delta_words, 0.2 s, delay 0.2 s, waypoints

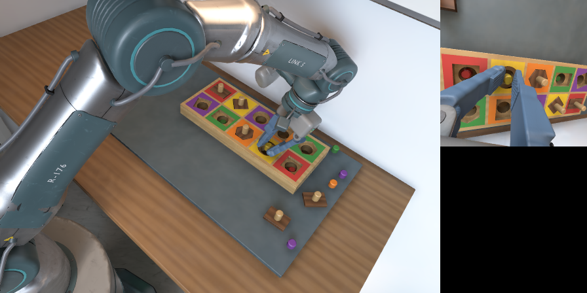R 162 596 498, -30 95 1, -62 -20 76, 17. Base. Camera 659, 7 78 63, 100 -9 0

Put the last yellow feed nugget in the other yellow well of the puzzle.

R right 0 tipaway 0 open 3 B500500500
